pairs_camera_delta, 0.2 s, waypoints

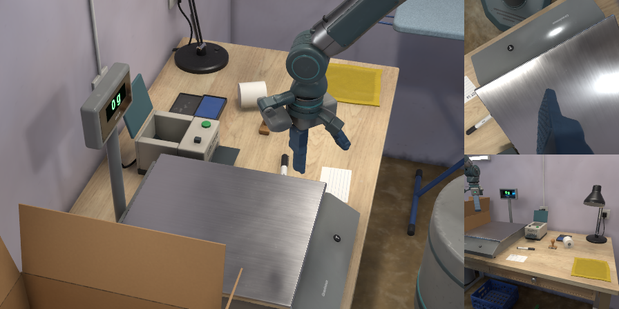R 138 19 1538, 0 78 62, -87 30 -39, 90. Camera 1268, 0 -78 -62

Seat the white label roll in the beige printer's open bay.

position x=-1 y=+0 z=+0
